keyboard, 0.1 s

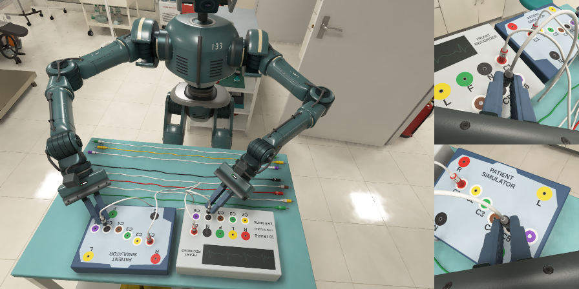R -255 614 312, 41 76 -51, -79 1 -62, 10. L 36 602 350, -62 55 -56, -67 0 74, 11. Base. Camera 708, 6 71 70, 100 -9 0

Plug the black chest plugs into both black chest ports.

R> x10 L> a1 r1 w1 x11
